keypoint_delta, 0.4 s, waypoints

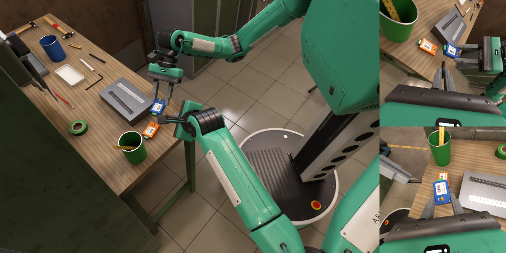R -118 645 540, -22 76 -61, -94 0 34, 39. L -60 624 445, -42 69 58, 28 -52 81, 7. Base. Camera 722, -2 83 55, 100 2 0

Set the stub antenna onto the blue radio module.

R528540516498501502514502494 L494472493513509498536509514 B500500500
